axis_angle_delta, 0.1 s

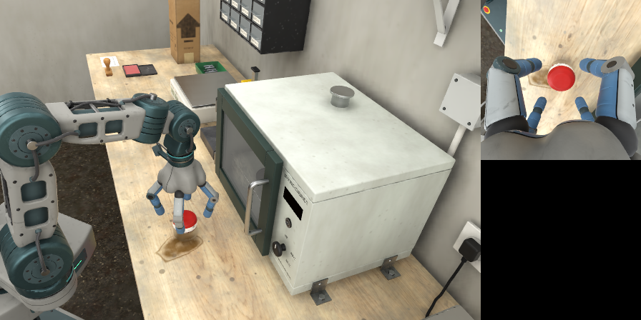R 389 264 983, 1 2 -100, 93 37 2, 96, tips 0 -58 157, 57 0 157, 0 57 157, -57 0 157. Camera 752 -341 1657, -28 76 -59, 92 39 6

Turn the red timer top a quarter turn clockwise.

position: -0.5 -0.9 3.6; rotation: 0.88 -0.48 0.00 6.8; gripper: 9.7; thumb: 0.0 -0.1 0.1; index: 0.1 0.0 0.0; middle: 0.0 0.1 0.0; ring: -0.1 0.0 0.0
